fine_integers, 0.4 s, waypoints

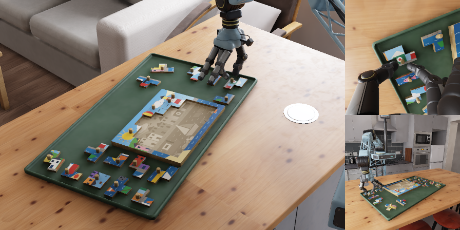R 694 -551 52, -9 13 -99, 43 90 7, 22, tips 0 -23 176, 30 125 157, 0 22 178, -30 120 162. Base. Camera 73 1161 1160, 37 -73 -58, -90 -44 -3
69404,-55070,5168,-6636,-29448,-1548,2217,0,-2318,17567,3034,12499,15664,0,2229,17778,-3034,11951,16155,0,0,0

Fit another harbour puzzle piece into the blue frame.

68752,-54709,3920,-6628,-29446,-1557,1013,0,-1631,17581,3034,12436,15635,0,1603,17780,-3034,12353,15765,26,0,-2
